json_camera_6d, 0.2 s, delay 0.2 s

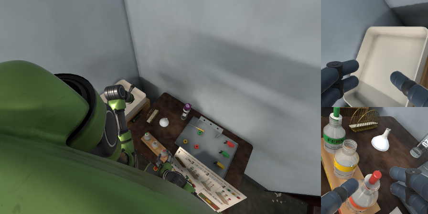R 22 325 819, -3 -46 89, 86 -47 -21, 39, tips 0 -29 145, 12 28 147, -12 28 147. L -233 -92 794, -31 -29 91, 72 55 42, 40, tips 0 29 145, 12 -28 146, -12 -27 147. Base. Camera 1043, 0 -52 -86
{"right": {"position": [0.022, 0.325, 0.819], "rotation": [-0.511, -0.756, -0.409, 0.859, -0.466, -0.210], "gripper": 0.039, "thumb": [0.000, -0.029, 0.145], "index": [0.012, 0.028, 0.147], "middle": [-0.012, 0.028, 0.147]}, "left": {"position": [-0.233, -0.092, 0.794], "rotation": [0.618, -0.786, -0.035, 0.722, 0.548, 0.423], "gripper": 0.040, "thumb": [0.000, 0.029, 0.145], "index": [0.012, -0.028, 0.146], "middle": [-0.012, -0.027, 0.147]}, "base": [0.000, 0.000, 0.000]}

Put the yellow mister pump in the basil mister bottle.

{"right": {"position": [0.034, 0.287, 0.806], "rotation": [-0.494, -0.824, -0.279, 0.859, -0.413, -0.302], "gripper": 0.046, "thumb": [0.000, -0.032, 0.145], "index": [0.012, 0.031, 0.147], "middle": [-0.012, 0.031, 0.147]}, "left": {"position": [-0.233, -0.092, 0.794], "rotation": [0.618, -0.786, -0.034, 0.721, 0.549, 0.423], "gripper": 0.040, "thumb": [0.000, 0.029, 0.145], "index": [0.012, -0.028, 0.146], "middle": [-0.012, -0.028, 0.146]}, "base": [0.000, 0.000, 0.000]}
